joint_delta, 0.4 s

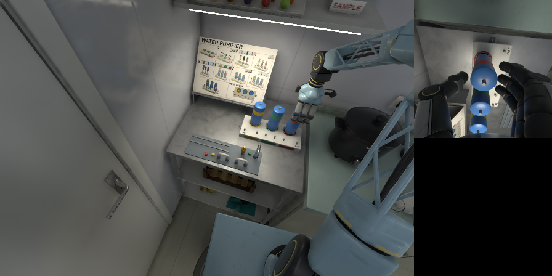R joints 25 42 29 94 -25 51 -164, 769 -57 981, -1 0 -100, -100 4 1, 65, tips 0 -45 176, 30 43 178, 0 43 178, -30 42 178. Torso joints 531. Base. Camera 11 222 1673, 57 15 -81, 25 -97 0

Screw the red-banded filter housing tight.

R498500497500502499509474t500510500i500491500m500491500r500491500 B500500500
